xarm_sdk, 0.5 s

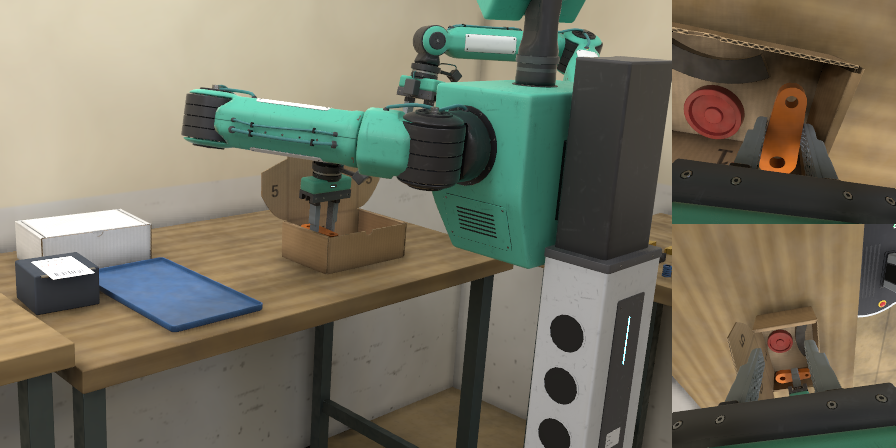R 506 -187 284, 1 18 -98, -100 2 -1, 44. L 516 79 77, 6 0 -100, 1 100 0, 36. Base. Camera -840 1307 571, 71 -66 -25, -67 -74 5
right.set_servo_cartesian([505.7, -187.4, 283.8, -179.7, 10.3, -91.0])
right.set_gripper_position(340)
left.set_servo_cartesian([516.0, 79.5, 76.5, 179.8, 3.7, 179.4])
left.set_gripper_position(281)
base.move(0.0, 0.0, 0.0)

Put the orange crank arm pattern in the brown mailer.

right.set_servo_cartesian([505.9, -187.2, 283.8, -179.7, 10.3, -91.0])
left.set_servo_cartesian([523.1, 79.6, 21.0, 179.9, 3.8, 179.6])
left.set_gripper_position(205)
